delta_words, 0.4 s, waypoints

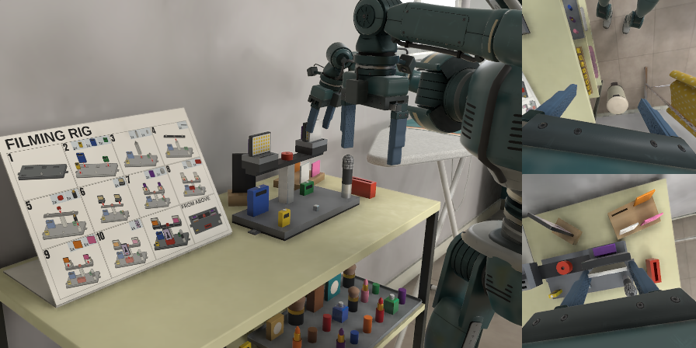R 167 308 1507, -22 96 18, 65 0 76, 68. L 181 211 855, 0 100 0, 46 0 -89, 110. Base. Camera 534, 0 29 96, 100 -1 0

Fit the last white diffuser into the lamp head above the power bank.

R left 3 up 42 away 7 tipaway 0 L right 0
